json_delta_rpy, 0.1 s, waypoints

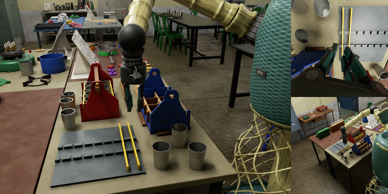R 701 31 971, -1 -1 -100, 96 -29 -1, 22. Base. Camera 808 785 1337, -17 -90 -41, -98 19 -1

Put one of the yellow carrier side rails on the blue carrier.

{"arm": {"position": {"x": 15.6, "y": 8.8, "z": -75.4}, "rotation": {"roll": 0.0, "pitch": -0.7, "yaw": 13.8}}, "base": {"forward": 0.1, "left": 0.0, "turn_left": 0.0}}
